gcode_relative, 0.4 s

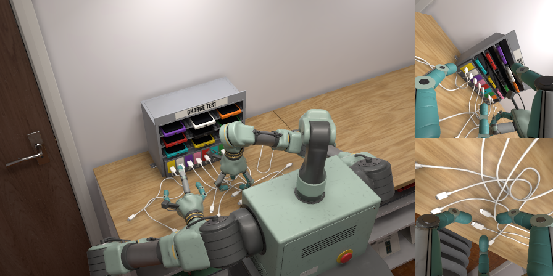R 448 -19 54, 0 0 -100, 13 -99 0, 47, tips 0 -32 132, 27 16 132, -27 16 132. L 465 165 138, 99 -14 -2, 2 0 100, 109, tips 0 63 146, 54 -31 146, -54 -31 146. Base. Camera -544 495 1253, 69 -30 -66, -42 -91 -3

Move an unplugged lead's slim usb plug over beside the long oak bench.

T1 G91 G1 X0.4 Y0.0 Z-0.5
T2 G91 G1 X0.2 Y-0.7 Z0.0 A0.0 B0.0 C0.0 S109.9
